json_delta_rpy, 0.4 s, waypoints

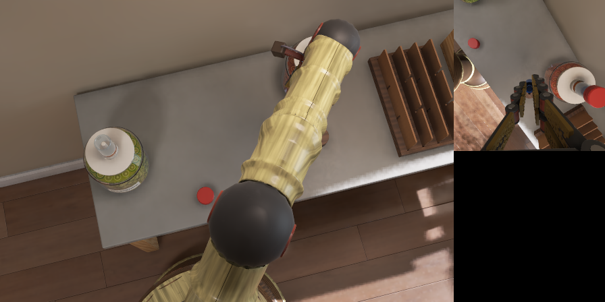R 399 -448 292, 11 10 -99, 68 -73 1, 10. Camera 96 -102 1486, 21 -12 -97, -49 -87 0

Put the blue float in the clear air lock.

{"arm": {"position": {"x": 31.5, "y": 144.5, "z": 33.2}, "rotation": {"roll": 0.6, "pitch": 0.1, "yaw": 0.1}, "grip": 0.00}}
